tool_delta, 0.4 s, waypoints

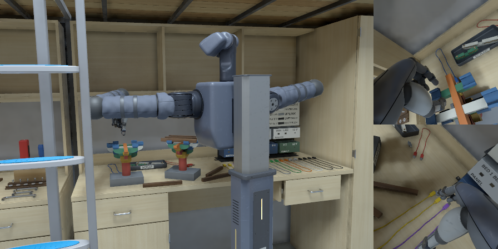R 316 321 1757, -10 96 -25, -67 12 73, 96, tips 15 -12 123, 21 106 124, 4 106 125, -13 107 122, -28 104 102. L -341 216 1589, -1 100 1, 35 2 -94, 16, tips 15 -25 124, 15 -70 125, 6 -43 74, -10 -40 66, -21 -39 59. Base. Camera 478, 0 11 99, 100 2 0

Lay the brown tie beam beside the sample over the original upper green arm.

R500500500t500500500 L645449487499500479498t500500500i500501500m500500500r500500500l500500501 B500500500
